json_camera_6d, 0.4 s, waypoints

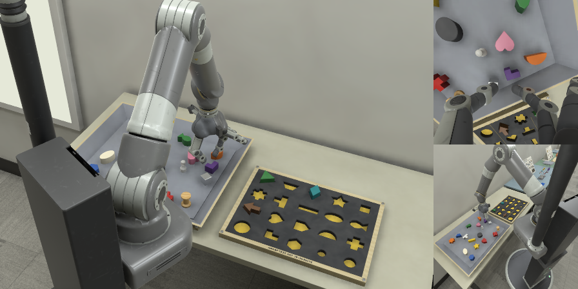R -24 33 1753, 1 76 65, 80 -40 45, 27, tips 0 -28 175, 30 124 157, 0 22 177, -30 125 156. Base. Camera 2042, 2 -77 -64
{"arm": {"position": [-0.024, 0.033, 1.753], "rotation": [-0.598, -0.517, 0.612, 0.801, -0.398, 0.447], "gripper": 0.027, "thumb": [0.000, -0.028, 0.175], "index": [0.030, 0.124, 0.157], "middle": [0.000, 0.022, 0.177], "ring": [-0.030, 0.125, 0.156]}, "base": [0.000, 0.000, 0.000]}

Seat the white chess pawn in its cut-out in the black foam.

{"arm": {"position": [-0.114, 0.028, 1.770], "rotation": [-0.598, -0.521, 0.609, 0.801, -0.393, 0.451], "gripper": 0.025, "thumb": [0.000, -0.026, 0.176], "index": [0.030, 0.125, 0.156], "middle": [0.000, 0.023, 0.178], "ring": [-0.030, 0.124, 0.158]}, "base": [0.000, 0.000, 0.000]}
